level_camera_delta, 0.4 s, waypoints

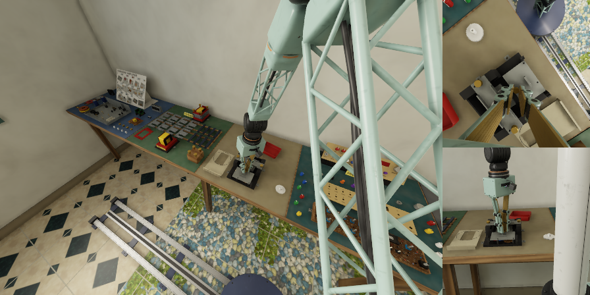R 145 720 522, 0 100 0, -95 0 -30, 16. Camera 782, 0 72 70, 100 0 0

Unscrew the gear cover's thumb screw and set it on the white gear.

R500500500500469500493
